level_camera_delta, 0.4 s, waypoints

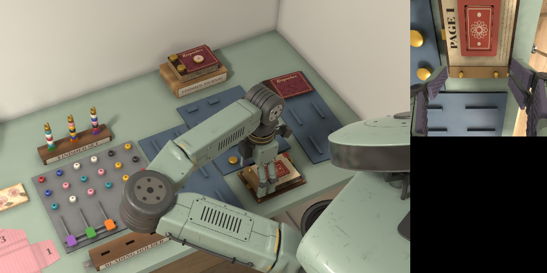R 144 1287 1038, 0 100 0, 47 0 -88, 88. Base. Camera 1328, 1 74 67, 100 -2 0

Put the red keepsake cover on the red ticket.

R500488502500500500507 B500500500
